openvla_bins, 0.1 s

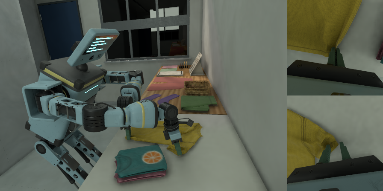R 165 260 856, 28 92 29, 6 28 -96, 30. L -84 237 1022, 7 96 28, -22 29 -93, 3. Base. Camera 556, -7 -95 -31

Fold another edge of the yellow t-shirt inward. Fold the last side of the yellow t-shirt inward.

129 130 129 128 128 128 70 128 128 128 128 128 128 0 128 128 128
